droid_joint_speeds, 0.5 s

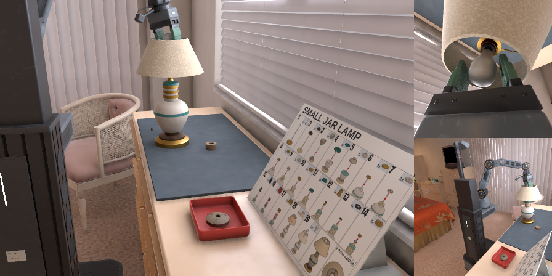R joints 64 14 90 -11 65 -19, 240 -447 391, -7 -23 -97, 66 72 -22, 58. Torso joints 512. Base. Camera -1107 -350 498, 93 -16 -33, -17 -99 0

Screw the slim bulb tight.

[0.11, 0.20, -0.30, 0.33, 0.42, -1.86, 0.38, 0.000, 0.000, 0.000, 0.000]
